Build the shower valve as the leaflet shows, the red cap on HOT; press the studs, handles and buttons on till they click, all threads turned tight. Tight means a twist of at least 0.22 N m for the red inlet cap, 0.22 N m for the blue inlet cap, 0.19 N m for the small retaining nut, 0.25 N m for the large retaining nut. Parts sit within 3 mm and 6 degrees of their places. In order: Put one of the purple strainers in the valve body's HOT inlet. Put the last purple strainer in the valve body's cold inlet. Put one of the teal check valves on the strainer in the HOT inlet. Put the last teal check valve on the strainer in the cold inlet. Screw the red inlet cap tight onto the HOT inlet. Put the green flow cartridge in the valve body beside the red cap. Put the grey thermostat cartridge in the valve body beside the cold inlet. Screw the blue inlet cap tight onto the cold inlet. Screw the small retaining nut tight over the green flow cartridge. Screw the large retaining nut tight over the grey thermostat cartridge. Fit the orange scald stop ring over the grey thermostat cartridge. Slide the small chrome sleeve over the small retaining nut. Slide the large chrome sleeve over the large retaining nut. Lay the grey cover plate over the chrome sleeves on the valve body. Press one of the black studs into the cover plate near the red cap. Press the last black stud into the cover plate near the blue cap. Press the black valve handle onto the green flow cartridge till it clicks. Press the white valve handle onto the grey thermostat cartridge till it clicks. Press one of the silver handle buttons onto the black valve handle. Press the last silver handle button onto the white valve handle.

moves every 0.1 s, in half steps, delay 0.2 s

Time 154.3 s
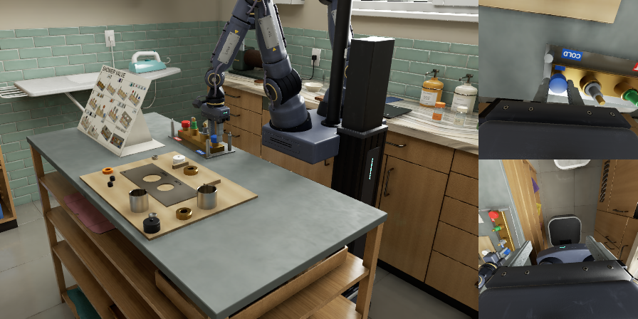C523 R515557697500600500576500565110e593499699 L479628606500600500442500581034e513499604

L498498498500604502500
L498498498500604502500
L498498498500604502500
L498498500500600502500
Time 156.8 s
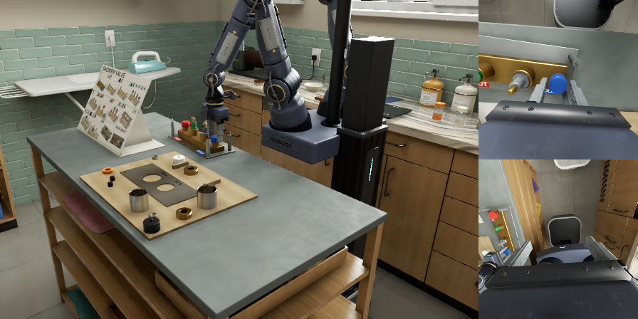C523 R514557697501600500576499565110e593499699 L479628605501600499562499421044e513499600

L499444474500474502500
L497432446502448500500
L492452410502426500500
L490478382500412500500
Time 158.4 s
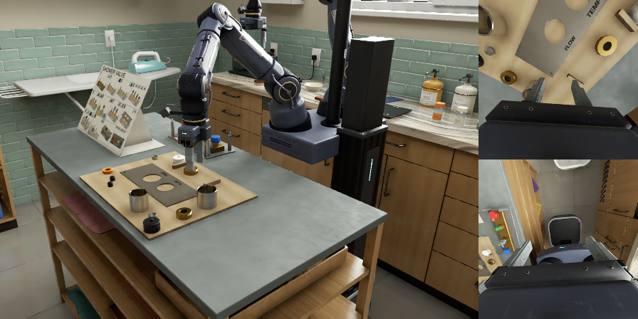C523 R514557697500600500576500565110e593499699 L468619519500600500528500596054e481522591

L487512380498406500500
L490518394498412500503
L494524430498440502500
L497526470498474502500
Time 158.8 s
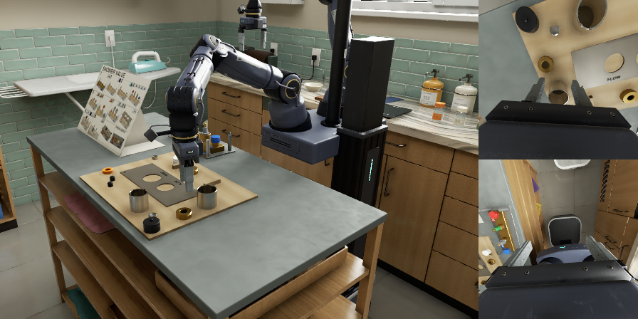C523 R514557697500600500576500565110e593499699 L465622492501600500459500591054e477544571

L499514492498492502500
hold
hold
L500498502500500500500
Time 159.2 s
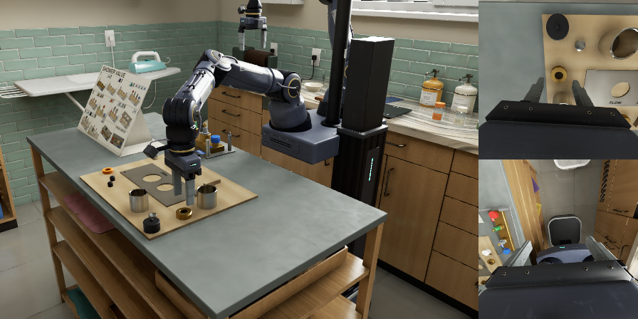C523 R515557697500600500576499565110e593499699 L465626486500600500442500581057e480554562

hold
hold
hold
L502504500
L502512500
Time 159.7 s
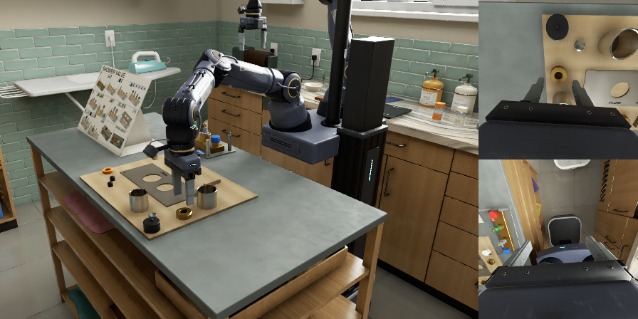C523 R515557696500600500576499565110e593499699 L464626486500600500442500581057e480554562

L500526502
L500534502e492524499
L500540502
L502538502
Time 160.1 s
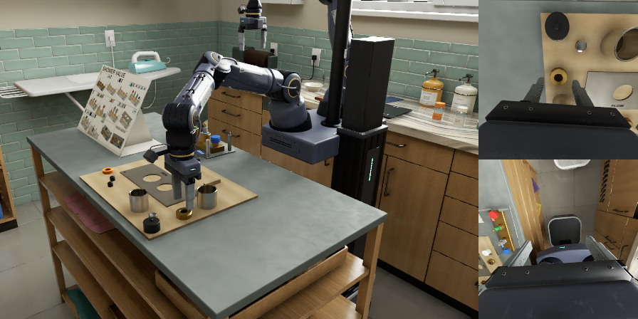C523 R515557696500600500576499565110e593499699 L464630486500600500442500581057e479555561

L502528500
L502516500
L502506500
hold
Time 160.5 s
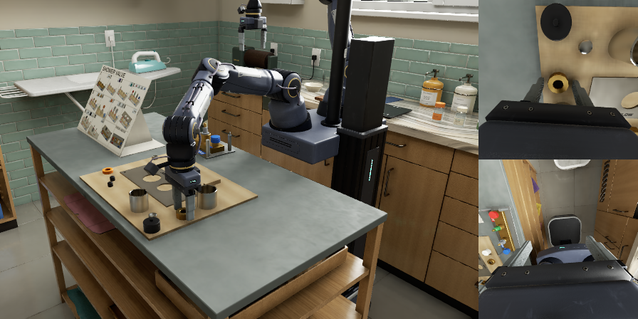C523 R514557696500600500576499565110e593498699 L464638486500600500442500581057e478560561

hold
L502498502500500500474
hold
hold
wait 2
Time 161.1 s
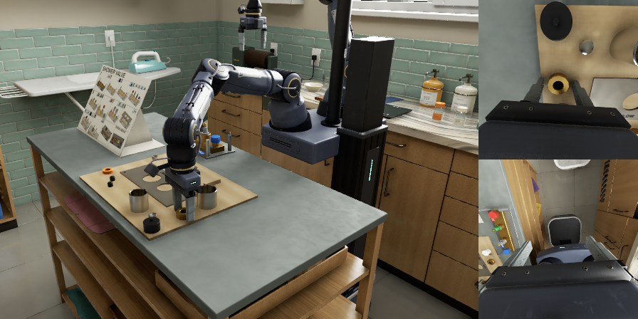C523 R515557697500600500576499565110e593498699 L464638486500600500442500581052e478561561

hold
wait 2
Le496510503
Le491520506
Le487530506
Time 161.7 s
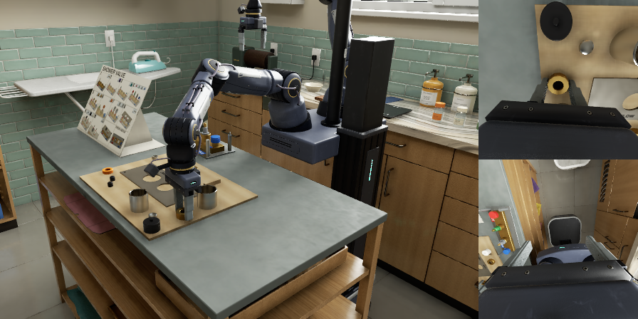C523 R515557696500600500576499565110e593498699 L464638486500600500442500581041e478561561

Le487534506
Le489532508
Le491532508
L502492500e495528505
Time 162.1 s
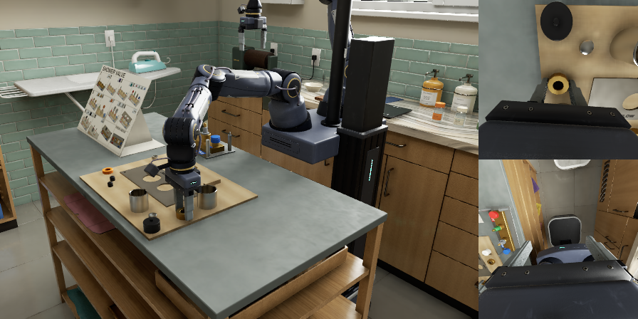C523 R514557696500600500576499565110e593498699 L464638486500600500442500581041e476566562

L502480502
L503456506500498500500
L507424519500494500500
L517412542500486500500
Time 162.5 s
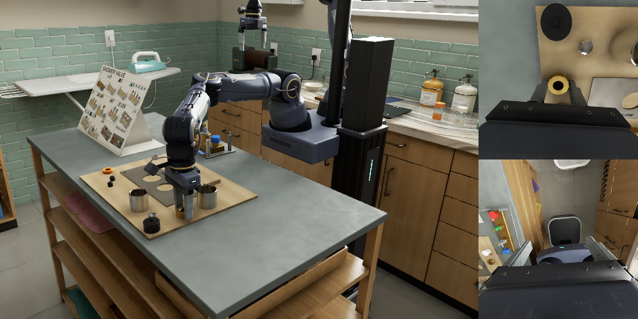C523 R514557696501600500576499565110e593499699 L464637486500600500442500581041e474570563

L530424576500472500500e463440578
L538448603500460500500e456446599
L545468618502454500500e462450610
L548480624502454498500e471456611
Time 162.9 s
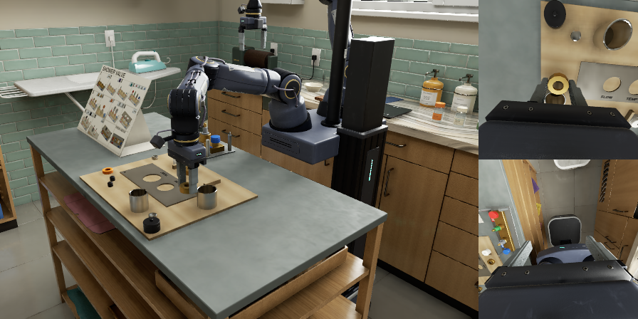C523 R515557696500600500576499565110e593499699 L467622492500600499436500576041e469558574

L548484624502454498500e478464609
L548486624502454500500e488468606
L548486626502452500500e493476609
L548486624502454498500e499486608
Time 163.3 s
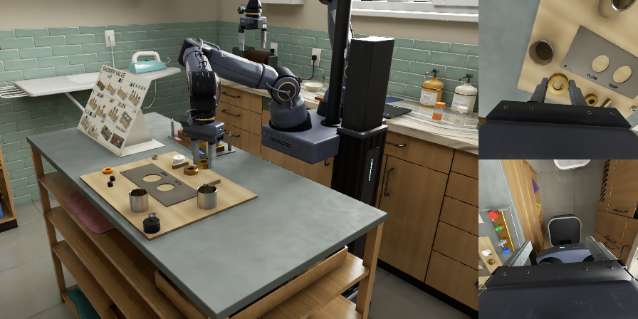C523 R514557697501600500576499565110e593498699 L477615521500600499412500548041e463548598

L546486622502454498500e502496607
L540486625502454500500e508506614
L529484629502454500500e514518625
L512484630502454498500e523534634
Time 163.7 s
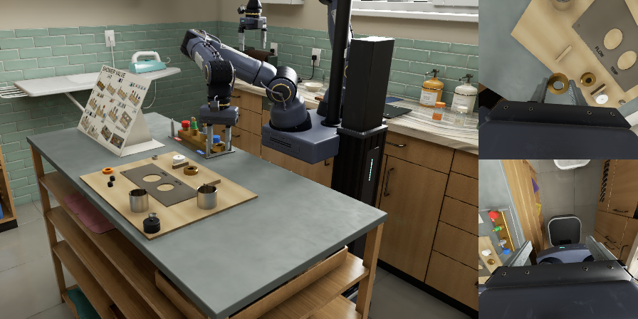C523 R514557697501600500576499565110e593498699 L486612547500600499401500515041e462544622

L490484628502454498500e535548642
L469484627502452500500e549560644
L454484620502454500500e562562631
L443484617502454500500e569568616
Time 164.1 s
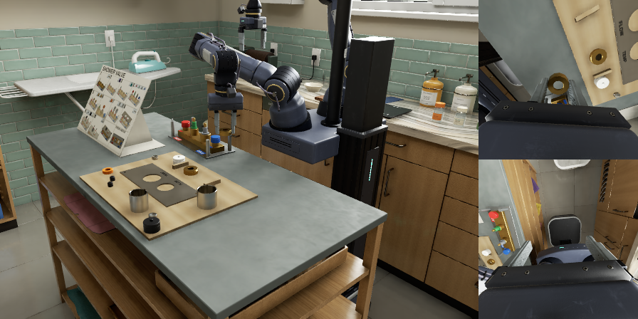C523 R514557697501600500576499565110e593498699 L488609575500600499402500480041e468550651

L437484617502452500500e579556606
L437486615502452500500
L439486614502454500500
L437488617500454500500
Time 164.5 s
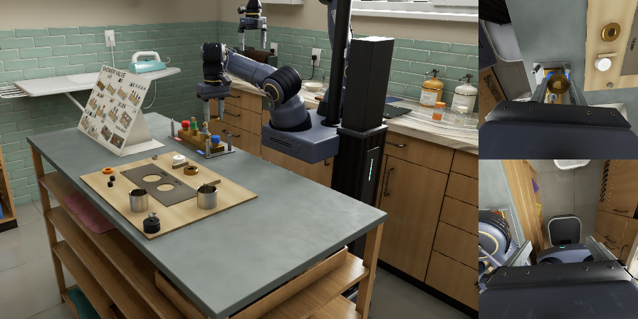C523 R514557697501600500576499565110e593498699 L476606601501600499415500448041e483564677

L435496617500454500500
L443516605500454502500e561524536
L460550576500458502500e556508529
L474570549502468502500e545504523
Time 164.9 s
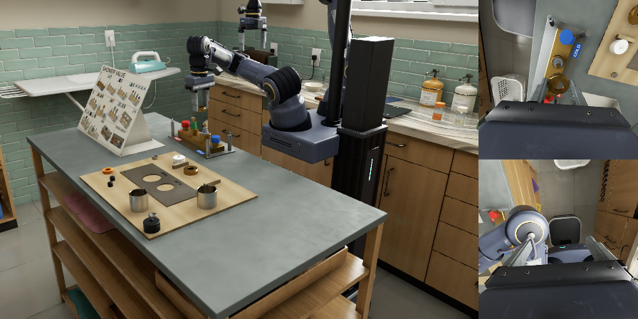C523 R514557697500600500576499565110e593498699 L462604625501600500438500422041e498572689

L488558522500484500500e524506512
L497536505500494500500e514502508
L500518500e507494503
hold
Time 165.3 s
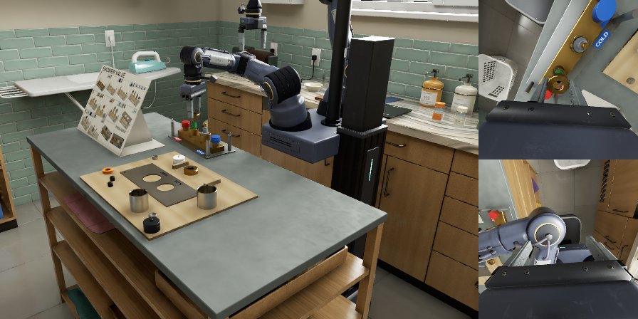C523 R515557697500600500576499565110e593498699 L456616637501600500457500410041e507573694

hold
hold
hold
hold
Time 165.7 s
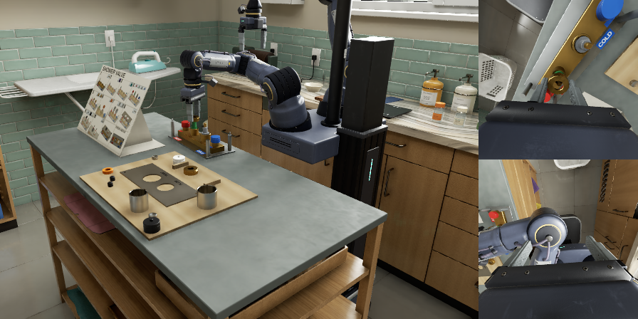C523 R515557697500600500576499565110e593499699 L456618637500600500458500409041e507572694

hold
L504500499
L504504497
L504506497
L502508498e502498502
L502508498e504490501
L502508500
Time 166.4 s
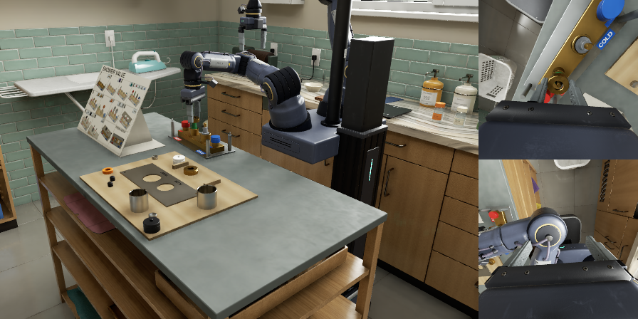C523 R514557697500600500576499565110e593499699 L456619637501600500458501409041e507573694

L504508499
L502506500
L502508500
L502508498e502496502
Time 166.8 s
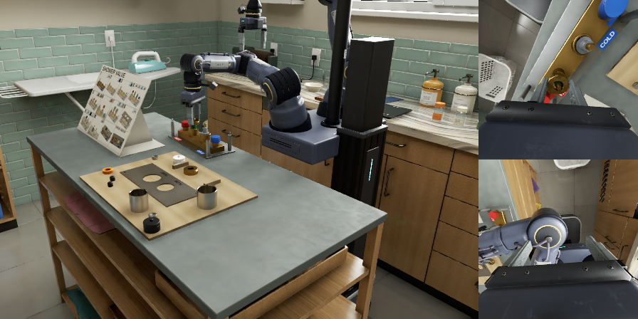C523 R515557697501600500576499565110e593499698 L456622637501600500458500409041e508572694

L502508498e502492502
L502508500e502498502
L502510500e500504500
L502510500
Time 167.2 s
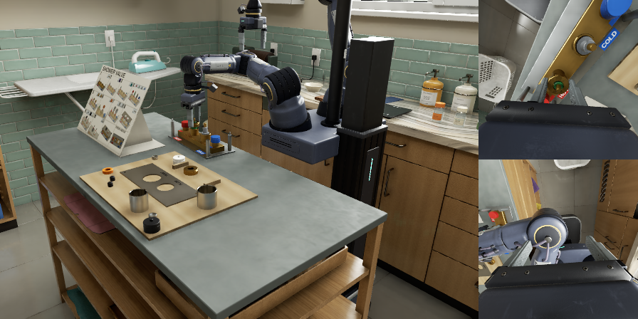C523 R514557697500600500576499565110e593499698 L456624637501600500458500409041e508571694

L502508500
L504506499
L504506499
hold
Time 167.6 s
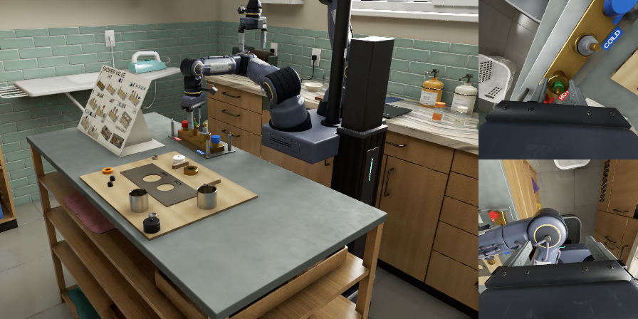C523 R514557697500600500576499565110e593498699 L456626637501600500458500409041e508572694

hold
L504502499500544500500e502504502
L504504499500588500500
L504504499500606500500e502490500
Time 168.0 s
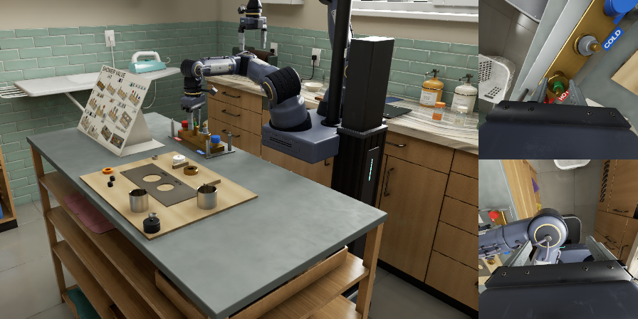C523 R515557697500600500576499565110e593498699 L456627637500600500455500411041e508573694

L502504500500604500500e502492500
L502504500500604500500e505496503
L502504500500606502500e502508502
L502504500500606502500e502508502
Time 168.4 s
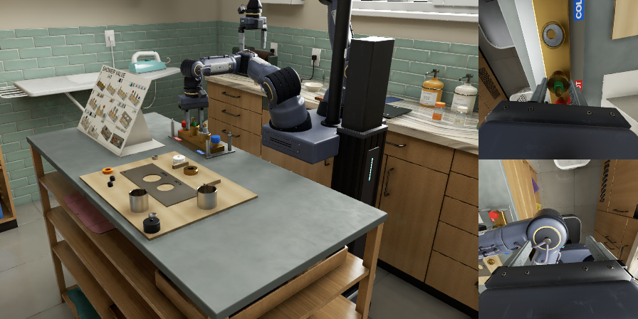C523 R515557697500600500576499565110e593499699 L456627637501600500405500467041e509571694

L502504498500608502500e502502502
L502504498500606502500
L502504498500606502500e500506500
L502504500500606502500e500514500
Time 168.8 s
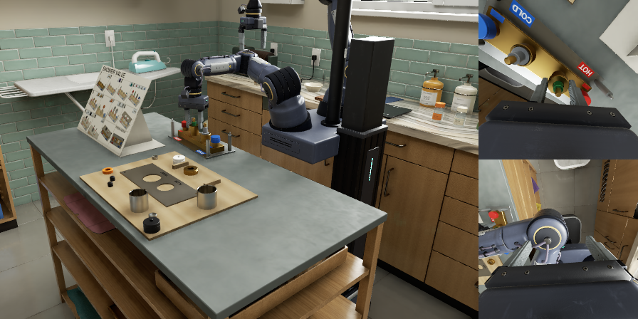C523 R515557697500600500576500565110e593499699 L456627637500600500410500544041e509571694

L500504500500606502500e500506500
L500504500500604502500
L500504500500608502500e500504500
L500504500500606502500e500516502
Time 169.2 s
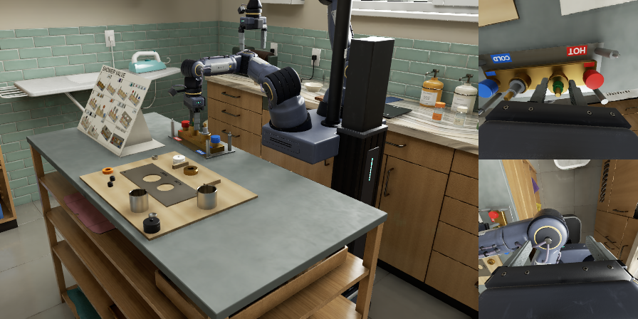C523 R515557697500600500576499565110e593499699 L456627637500600500457501590041e509571694

L500504500500606502500
L500502500500608500500e502494502
L500502500500606500500e498508498
L500502500500606500500e500514502
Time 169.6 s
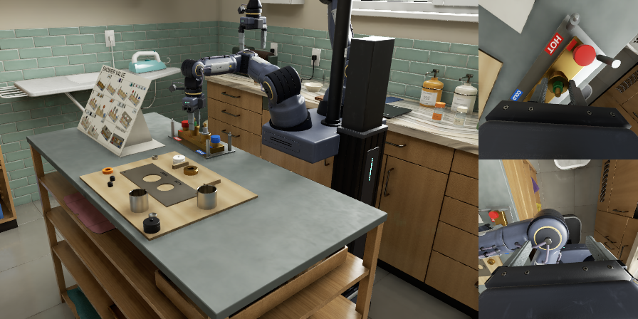C523 R515557697500600500576500565110e593498699 L456627637500600500543500590041e509570695

L500502502500608500500e500502500
L500502502500610502500e500494498
L500502502500608500500e500504500
L502502502500604500500e500506500
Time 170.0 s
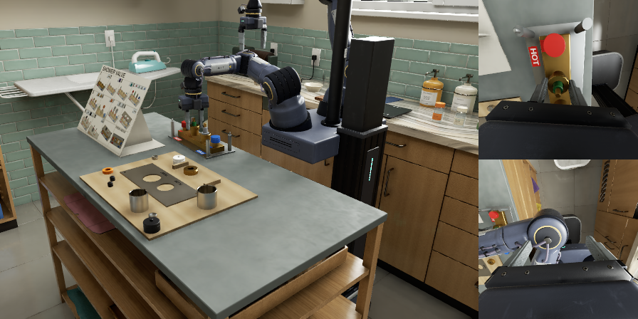C523 R515557697500600500576500565110e593498699 L456627636500600500594500533041e509571694

L502502502500598502500e500500498
L502502502500562500500
hold
hold
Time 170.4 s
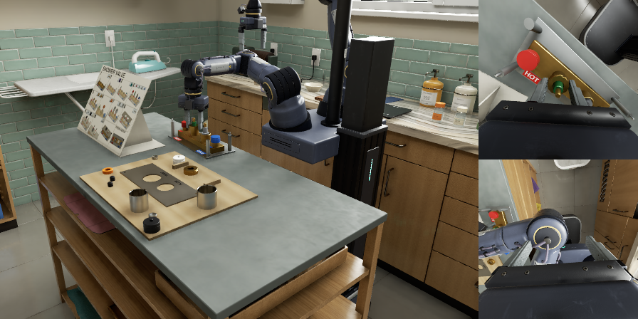C523 R514557697500600500576499565110e593499699 L456627636500600500593500463041e509571694

L502502502502502500500
hold
hold
L502498500500500500500
hold
